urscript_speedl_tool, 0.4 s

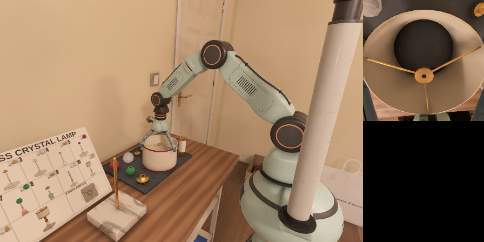R -82 496 934, 0 100 0, 94 0 35, 142, tips 0 -99 135, 88 51 134, -90 52 133. Base. Camera 612, 2 35 93, 100 -7 0

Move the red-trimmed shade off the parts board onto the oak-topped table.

speedl(in_tool([-0.004, 0.003, -0.039, 0.00, 0.00, -0.02]), a=5)
rq_move(0)
set_thumb([0.000, 0.017, 0.010])
set_index([-0.020, -0.011, 0.013])
set_middle([0.020, -0.011, 0.012])
set_base([0.000, 0.000, 0.000])
